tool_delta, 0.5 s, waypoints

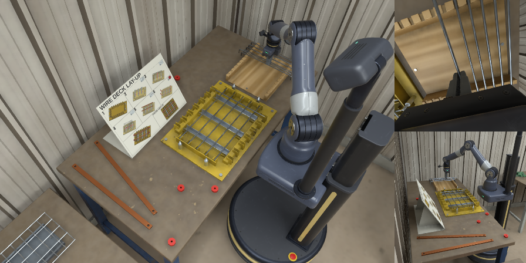R 384 1284 1373, 0 100 0, 60 0 80, 5. Base. Camera 2220, 0 81 58, 100 0 0

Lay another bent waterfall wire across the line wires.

R466410469500500500495 B500500500
